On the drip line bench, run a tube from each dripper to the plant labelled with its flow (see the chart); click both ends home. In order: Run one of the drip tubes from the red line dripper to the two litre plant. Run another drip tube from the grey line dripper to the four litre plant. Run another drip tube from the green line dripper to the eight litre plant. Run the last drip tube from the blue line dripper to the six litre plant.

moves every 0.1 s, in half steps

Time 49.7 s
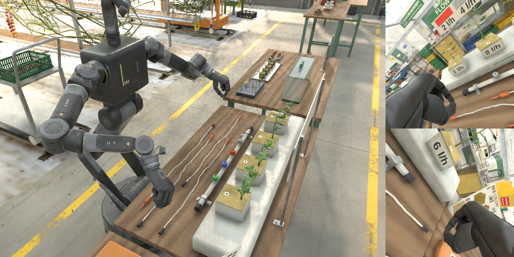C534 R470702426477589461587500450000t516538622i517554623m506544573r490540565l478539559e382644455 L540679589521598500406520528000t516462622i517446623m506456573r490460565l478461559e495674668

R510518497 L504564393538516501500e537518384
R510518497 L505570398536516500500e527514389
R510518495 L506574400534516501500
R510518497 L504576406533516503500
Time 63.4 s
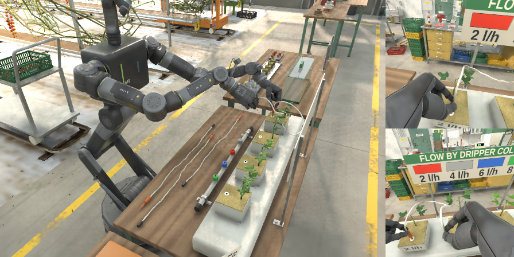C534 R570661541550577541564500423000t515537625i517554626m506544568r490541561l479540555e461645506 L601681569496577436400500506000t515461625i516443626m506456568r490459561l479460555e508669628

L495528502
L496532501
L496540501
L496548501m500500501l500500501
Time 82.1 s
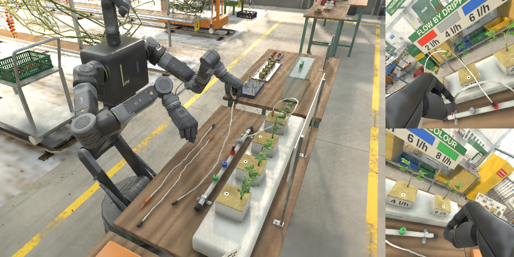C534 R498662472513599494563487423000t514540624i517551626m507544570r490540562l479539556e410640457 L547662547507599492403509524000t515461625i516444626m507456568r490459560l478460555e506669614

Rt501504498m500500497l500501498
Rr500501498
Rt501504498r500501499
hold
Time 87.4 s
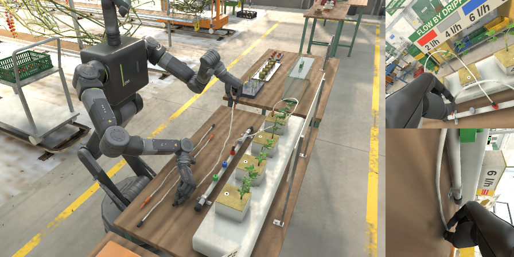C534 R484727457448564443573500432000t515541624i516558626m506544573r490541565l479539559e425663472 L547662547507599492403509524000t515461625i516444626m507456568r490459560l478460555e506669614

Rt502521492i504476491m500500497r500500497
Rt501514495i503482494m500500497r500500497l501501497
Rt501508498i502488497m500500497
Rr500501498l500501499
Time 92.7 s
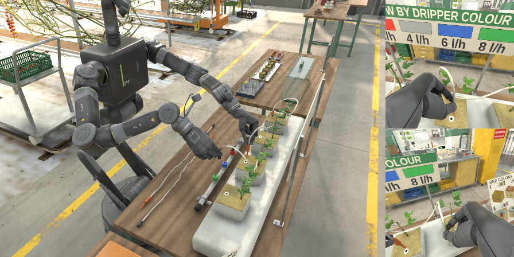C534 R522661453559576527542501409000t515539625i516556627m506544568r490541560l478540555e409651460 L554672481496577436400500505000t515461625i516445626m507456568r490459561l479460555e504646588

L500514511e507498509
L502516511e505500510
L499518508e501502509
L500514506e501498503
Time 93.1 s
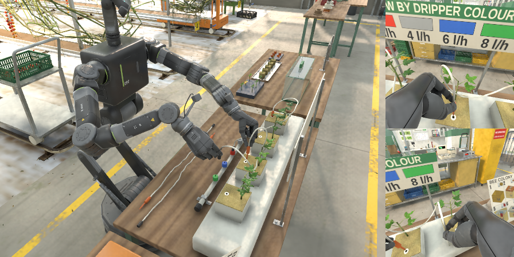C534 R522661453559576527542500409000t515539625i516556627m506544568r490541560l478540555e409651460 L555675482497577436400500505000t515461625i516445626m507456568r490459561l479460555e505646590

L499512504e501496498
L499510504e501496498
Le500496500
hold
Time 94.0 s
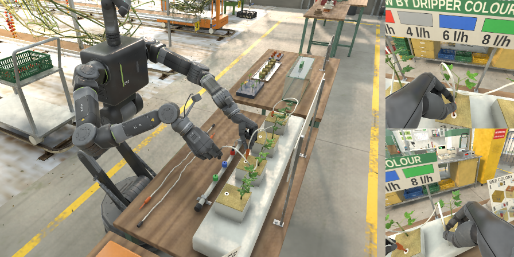C534 R522661453559576527542501409000t515539625i516556627m506544568r490541560l478540555e409651460 L554678482496577436400500505000t515461625i516445626m507456568r490459561l479460555e506645590

L494512498e498494495
L496516501e498498495
L497518501e495500496
L499526504500500500500e497502497
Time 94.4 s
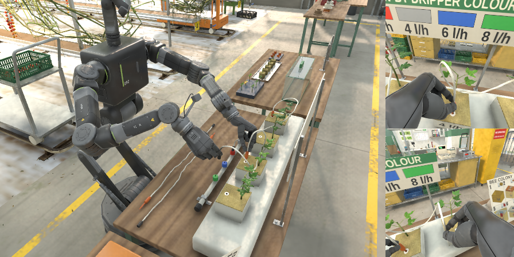C534 R522661453559576527542500409000t515539625i516556627m506544568r490541560l478540555e409651460 L554681481497577436400500505000t515461625i516445626m507456568r490459561l479460555e506644590

L499530504e497504497
R501500503 L500536506m500500501e497506497
L500542506r500500501l500500501e495508496
L500548506e493510495
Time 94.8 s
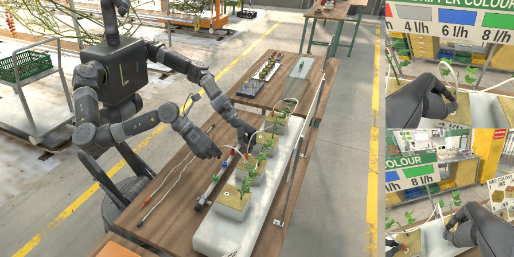C534 R522661453559576527542500409000t515539625i516556627m506544568r490541560l478540555e409651460 L553683482497576435400501506000t520461625i517445626m507456569r490459561l479460555e506644590

L501548504m500500501e492512493
L504544501e490510492
hold
L499504497t498492497i501507497
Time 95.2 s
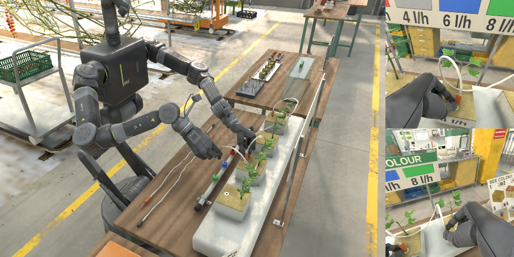C534 R522662453559576527542501409000t515539625i516556627m506544568r490541560l478540555e409651460 L554690482496577436400500505000t516460625i517449625m507456569r490459562l478460556e505645589

L498502499i501506498
hold
hold
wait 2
L498500499
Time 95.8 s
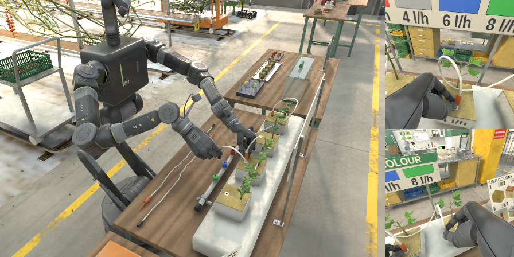C534 R522661453559576527542500409000t515539625i516556627m506544568r490541560l478540555e409651460 L554690482496577436400500505000t516459624i517448625m507456569r490459562l478460556e505645589

hold
L498498499
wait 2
L499498502
hold
L499498502
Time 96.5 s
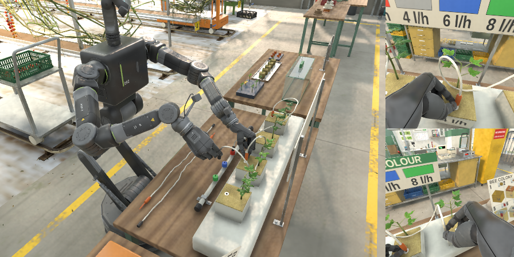C534 R522661453559576527542501409000t515539625i516556627m506544568r490541560l478540555e409651460 L554690482496577436400500505000t516459624i517448625m507456569r490459562l478460556e506645590

hold
Lm500500501
Lt499496498i500503498r500500501l501500501
Lt499504500i500495500m500500503r500500502l500500502
Lt499510500i499488500m500500504
Lt499512500i499488500r500500502l500500502
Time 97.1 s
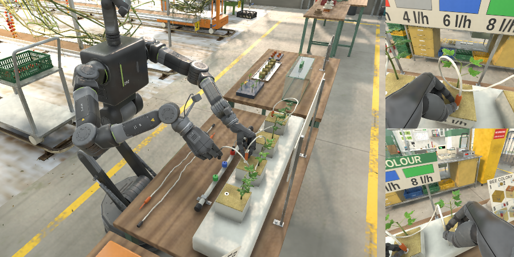C534 R522661453559576527542501409000t515539625i516556627m506544568r490541560l478540555e409651460 L554690482496577436400500505000t515462624i516444625m507456572r490459563l478460557e506645590

Lt500511500r500500502
Lt500506500i499496500
Lt500501500
Lr500501501l501501501
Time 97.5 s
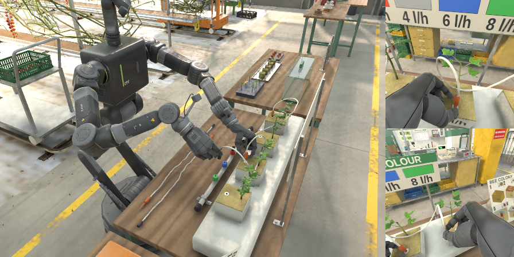C534 R522661453559576527542501409000t515539625i516556627m506544568r490541560l478540555e409651460 L554690482496577436400500505011t515472624i515435625m507456574r490459565l478460559e506645590

L499496502
hold
L497492508
L498486516
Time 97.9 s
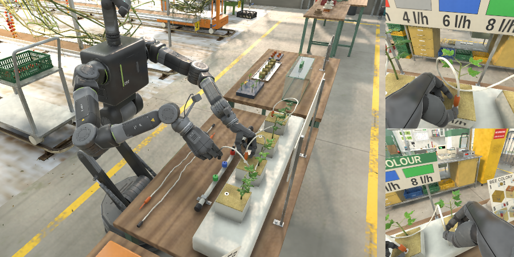C534 R522661452559576527542501409000t515539625i516556627m506544568r490541560l478540555e409651460 L554689483496577436400500505011t515471624i515435625m507456574r490460566l479461560e506645590

L501482526
L501480532
L499482527
L500486517
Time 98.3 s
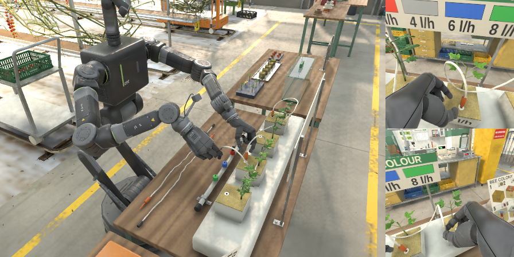C534 R522661453559576527542500409000t515539625i516556627m506544568r490541560l478540555e409651460 L554686488497577436400500505011t515471624i515435625m507456574r490460566l479461560e510644596

L499494508
hold
hold
hold
hold
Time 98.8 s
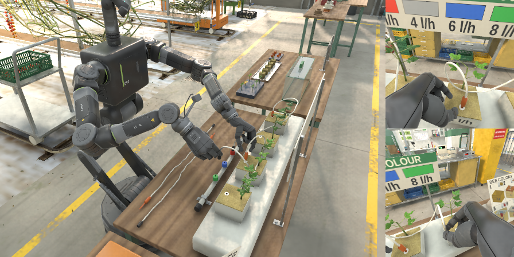C534 R522661453559576527542501409000t515539625i516556627m506544568r490541560l478540555e409651460 L554686488497577436400500505011t515471624i515435625m507456574r490460566l479461560e510644597

L499492497
L499486491
L498480480498500499500
L498480476
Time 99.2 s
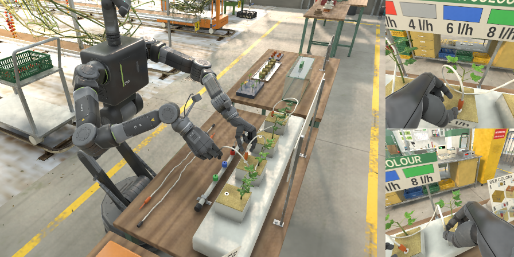C534 R522661453559576527542501409000t515539625i516556627m506544568r490541560l478540555e409651460 L554684485496577436400500505011t515471624i515435625m507456574r490460566l479461560e509643594

L498486476
L498494480
L498500487
L500500494
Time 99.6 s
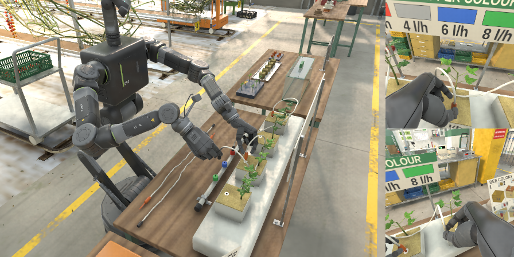C534 R522661453559576527541501409000t515539625i516556627m506544568r490541560l478540555e409651460 L554683481497577436400500505011t515471624i515435625m507456574r490460566l479461560e506642589

hold
hold
hold
Lt500496500i500504500
hold
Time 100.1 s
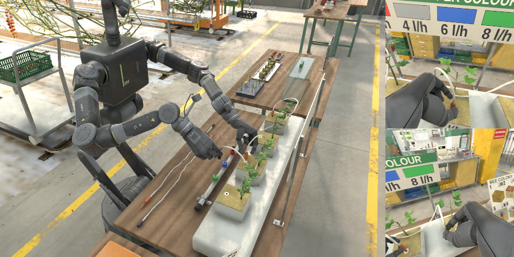C534 R522661453559576527542501409000t515539625i516556627m506544568r490541560l478540555e409651460 L554683480497576436400500505009t515470624i515437625m507456574r490460566l479461560e506642588

hold
Lt500501500i501504500
Lt500502500i501504500
hold
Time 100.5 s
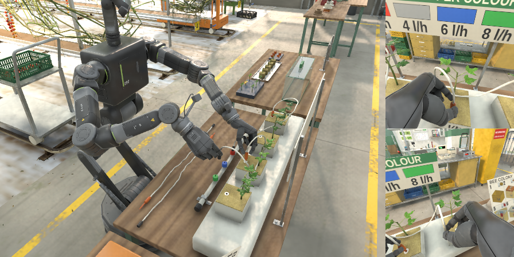C534 R522661453559576527542501409000t515539625i516556627m506544568r490541560l478540555e409651460 L554683480497577436400500505006t515470624i516442625m507456574r490460566l479461560e506642588

Li500504500
Li500504500
Li500504500
Li501505500
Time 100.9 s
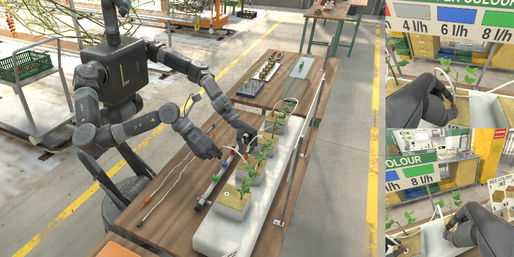C534 R522661453559576527542501409000t515539625i516556627m506544568r490541560l478540555e409651460 L554683480497577436400500505005t515471624i516445626m507456574r490460566l479461560e506642588

Lt501490498i502509497m500500499r500500499l500500499
Lt502479493i504518491m500500497r500500497l500500497
Lt503470489i505524486
Lm500500497r500500497l501500497
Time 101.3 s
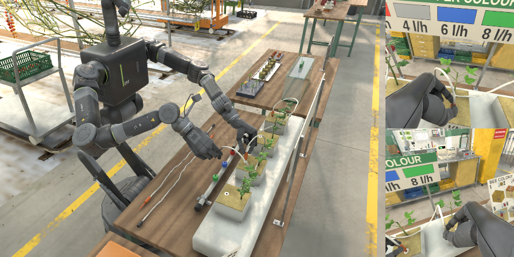C534 R522661453559576527542501409000t515539625i516556627m506544568r490541560l478540555e409651460 L554683480497576436400500505002t515469624i517448624m507456571r490460563l479461557e506642588

Li505524487m500500497r500500497l501499497
Lt503476491i504521490m500500497
Lt501484495i502513495m500500497r500500497l500499498
Lt501486496i502511496m500500497r500499497l500500498
Lt502484495i503514494m500500497l500500498
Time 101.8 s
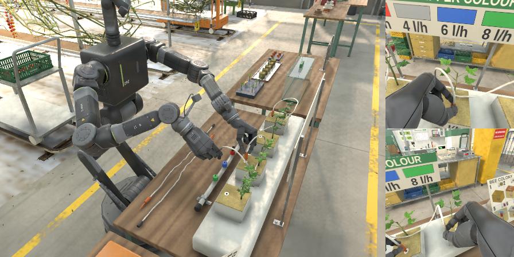C534 R522661453559576527542501409000t515539625i516556627m506544568r490541560l478540555e409651460 L554683480497576436400500505002t515468624i516447625m507456567r490460560l479460554e506642588

Lt502480493i503519491m500500497r500499497l500499498
L497504501t503477491i504522489m500500497
L497508501t501485495i500515493m500500497r500499498l500499499
L497516501t500490497i499510496m500499498l500499499
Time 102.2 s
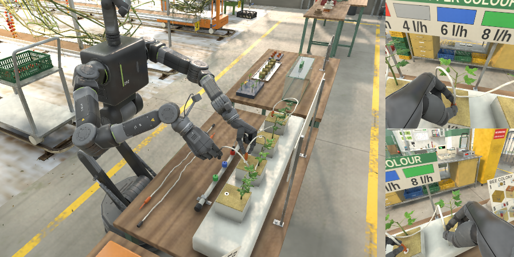C534 R522661453559576527542500409000t515539625i516556627m506544568r490541560l478540555e409651460 L554683480497576435400500505001t515468624i517447625m507456564r490459557l478459552e505642588

L499526504t501493498i501506498m500500501r499499501l500500501
L498534506m500500503r500500502
L499536504t499490498i501508498m500501504r500500503l501501503
L497524501i502510497
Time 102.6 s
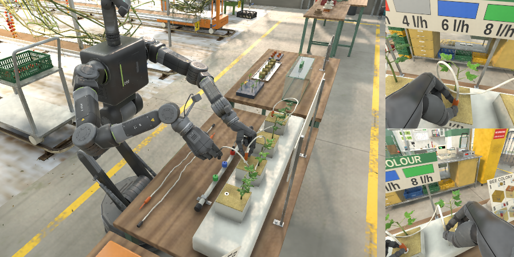C534 R522661453559576527542501409000t515539625i516556627m506544568r490541560l478540555e409651460 L554688481497576436400500505001t516468624i516447625m507456566r490458558l478459553e505645588

L496514501500502500500t500490497i502510496m500500502r500500502
Lt501489497i502511495
Lt502488496i502512495
Lt501487496i502513494
hold
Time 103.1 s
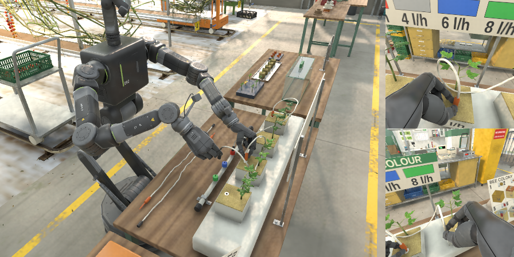C534 R522661453559576527542500409000t515539625i516556627m506544568r490541560l478540555e409651460 L554689481496576435400500506000t516466624i517448625m507456568r490458560l479460554e505645588

Lt501485495i502515493m500500499r500500499
hold
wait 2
L496502499t502488497i502512496l500500499
L495500496t503496499i501506498
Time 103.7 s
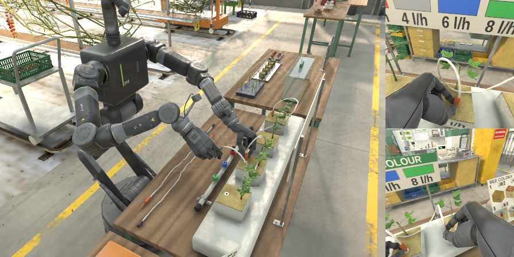C534 R522661453559576527542500409000t515539625i516556627m506544568r490541560l478540555e409651460 L554689481496576436400500506000t514464623i517449624m507456567r490458560l479460554e505645588

L495498496t503497500i501504499m500500502r500500501l500500501
hold
hold
L499498502m500500502r500501502l500501501
hold
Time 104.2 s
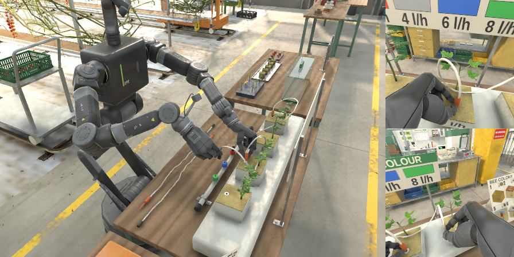C534 R522661453559576527542500409000t515539625i516556627m506544568r490541560l478540555e409651460 L555689481496577436400500506000t515466624i517449625m507456569r490459561l478460555e505645588

Lt503495499
Ll501500501
Lt503495499i500503499
L494498498t501498499i500501499l500499500
L493500495t500501500i500499500l499500499
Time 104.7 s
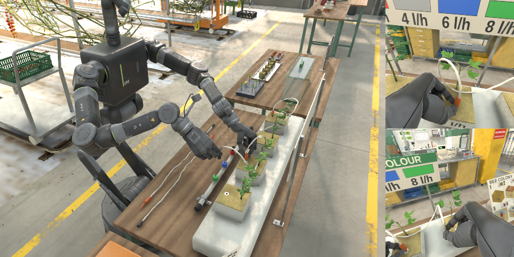C534 R522661453559576527541500409000t515539625i516556627m506544568r490541560l478540555e409651460 L554689481496577436400500506000t515466624i517449625m507456570r490460562l479460556e505645589

L493500495
Lt500503500i500499500
Lt501503500i500498500
L494498498t501505500i500496500
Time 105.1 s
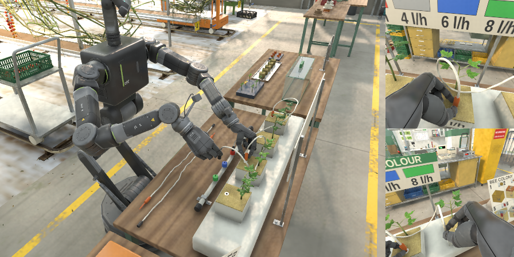C534 R522661453559576527542501409000t515539625i516556627m506544568r490541560l478540555e409651460 L554689481496577436400500506003t514469624i517446625m507456570r490460562l478461555e505645588

Lt501507501i499489500m500500502r500500502l501500502
Lt501507501i498487500m500500503l501501502
Lt500503500i498490500l501501503
Lt500498500i499497501m499500502r500500502l500500502
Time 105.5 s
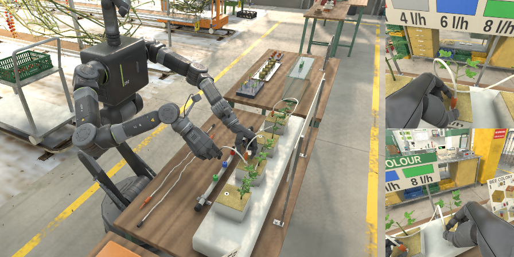C534 R522661453559576527541501409000t515539625i516556627m506544568r490541560l478540555e409651460 L554689480496576436400500506015t515475624i515434625m507456573r490460564l479461558e504645588

L500496506t500496500l500500502
L500496506
L499488508m500500501
L496478511
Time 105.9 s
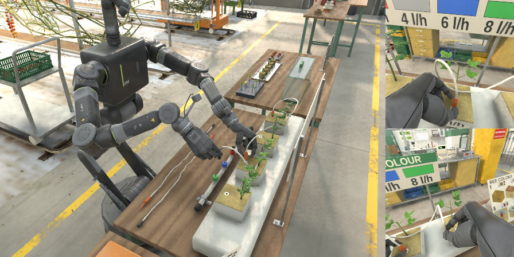C534 R522661453559576527542501409000t515539625i516556627m506544568r490541560l478540555e409651460 L554688481496576436400500506011t515472625i515434626m506456574r490460566l478461559e505645589

L498470512
L496468511
L497474509
L497484508
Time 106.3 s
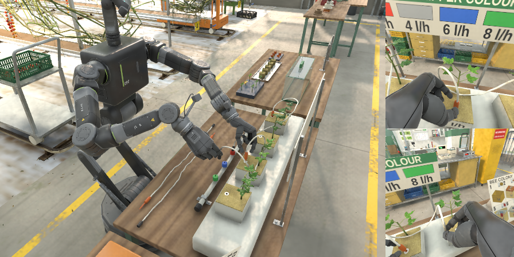C534 R522661453559576527542501409000t515539625i516556627m506544568r490541560l478540555e409651460 L553683483496576436400500506011t515472624i515435626m506456574r490460566l478461559e507643592

L499492504
hold
hold
hold
L498496499
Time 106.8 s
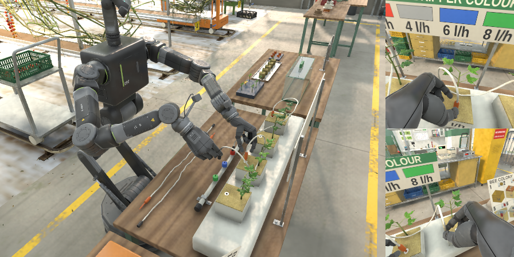C534 R522661453559576527542501409000t515539625i516556627m506544568r490541560l478540555e409651460 L553683483496576436400500506011t515472624i515435626m506456574r490460566l478461559e508643592

L498496493
L498496489
L496496486
hold
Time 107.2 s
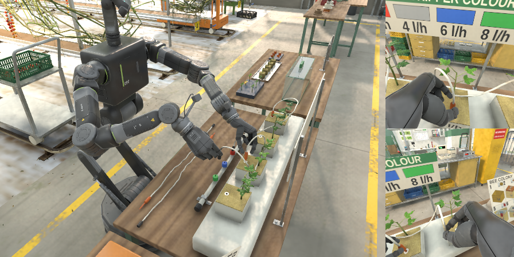C534 R522661453559576527542501409000t515539625i516556627m506544568r490541560l478540555e409651460 L553682480496576436400500506011t515472624i515435626m506456574r490460566l478461559e506643589

L499496497
hold
hold
hold
Lt500495500i501507500
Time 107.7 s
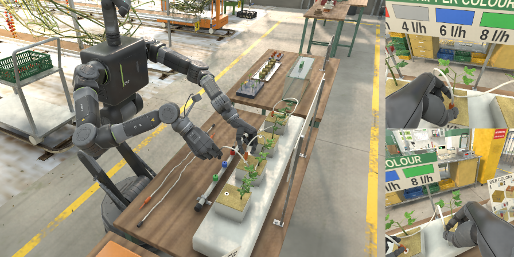C534 R522661453559576527542501409000t515539625i516556627m506544568r490541560l478540555e409651460 L553682480496576436400500506011t515471624i515435626m506456574r490460566l478461559e505642588

hold
L497498503i501507500
Lt499495500i500507500
L499498504t499495500i500506500
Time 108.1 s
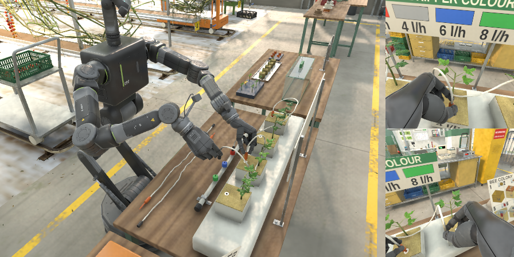C534 R522661453559576527542501409000t515539625i516556627m506544568r490541560l478540555e409651460 L553682480496576436400500506001t515466625i516443626m506456574r490460566l478461559e505643588

Lt500495500i501507499
Lt501493497i502510496m500500499
Lt502485494i503516493m500500497r500500497l501499498
Lt502478491i504521490
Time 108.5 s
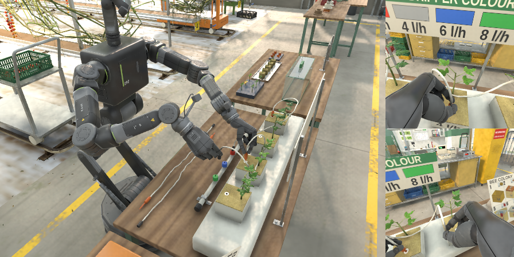C534 R522661453559576527542501409000t515539625i516556627m506544568r490541560l478540555e409651460 L553682480496576436400500506000t516463624i517449624m506456572r490460564l479461558e505642588

Lt502478492i504521491m500500497l501499497
Lt502479491i504519490m500500497r500500497l501500497
Lt502477490i504521489m500500497
Lt502476489i505523488m500500497r499500497l500500498
Lt500495499i501503499m500501504r499500504l499500504
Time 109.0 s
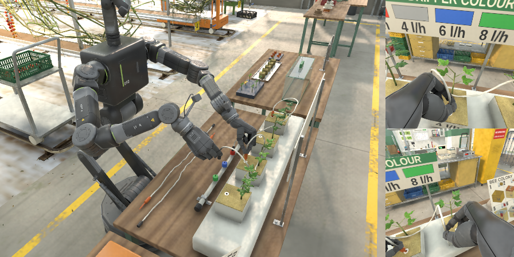C534 R522661453559576527541501409000t515539625i516556627m506544568r490541560l478540555e409651460 L553682479496576435400500506000t516461623i517451624m506456568r490460561l479461555e505642588

Lt501484494i503514494m500500502r500500502l500500502
Lt503474488i505523487m500500499r500499499l500499499
L500506506t502474488m500500497r500500497l501499498
L500512506m500500497r500500497l501499498
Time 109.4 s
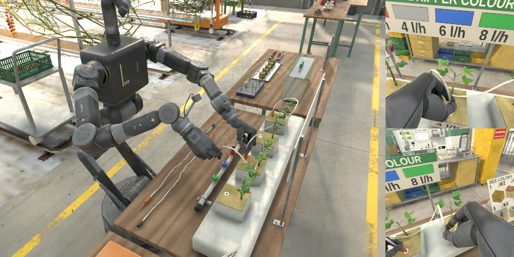C534 R522661453559576527542501409000t515539625i516556627m506544568r490541560l478540555e409651460 L553682479496576435400500506000t516461623i517451624m506456568r490459561l479460555e505643588

L502518507m500500497r500499497l500499498
L501526509m500500497r500499497
L501532509m500500497l500500498
L503534510m500500497r500499498l500499498
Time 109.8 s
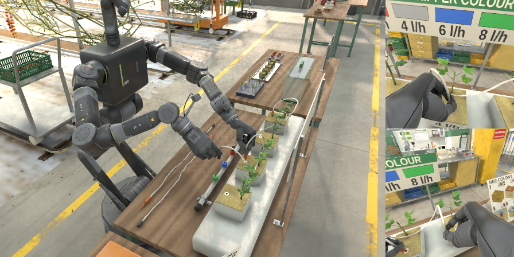C534 R522661453559576527541500409000t515539625i516556627m506544568r490541560l478540555e409651460 L553683479496575434400501507000t517461624i517452624m506456565r490459558l478459553e505644588

Lm500499498
L504524514l500499498
Lm500499499r499499499
hold
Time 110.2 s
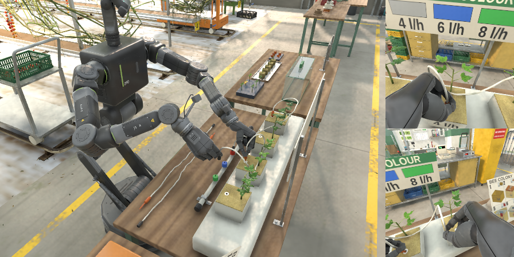C534 R522662452559576527541501409000t515539625i516556627m506544568r490541560l478540555e409651460 L553685478496576435400501507000t514460623i518455623m506455563r490458556l478458551e504644587

Li504520489
hold
hold
L505508517t505474488
L505498517i504522488
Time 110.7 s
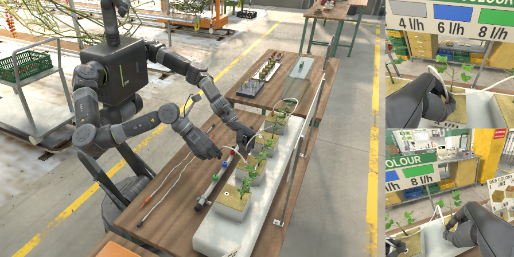C534 R522661452559576527542501409000t515539625i516556627m506544568r490541560l478540555e409651460 L552685478496576435400500507000t513461624i518453624m506455563r490457556l478458551e504644587

L505488517
L505482517
L505482517t505481492i503514493m500501503r500500502l500501501
L505484517501498498500t503495498i499498499m500501506r500501504l501502505
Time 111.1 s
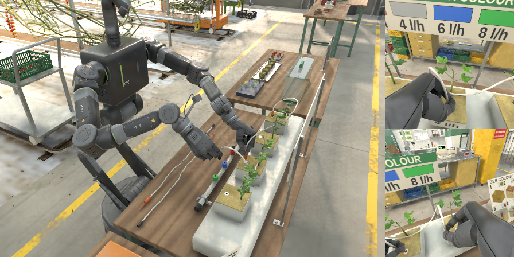C534 R522661452559576527542501409000t515539625i516556627m506544568r490541560l478540555e409651460 L552683479496576436400500506000t512461624i517454624m506456564r490457557l478458551e505644588

Lt503504501i498487502m500502508r501503507l501503506
Lt503505501i498485502m500501508r500502507l501502507
L506496513i498485502m500500506r500501505
Lt500503500i498490501m500500502r500500502l500500502
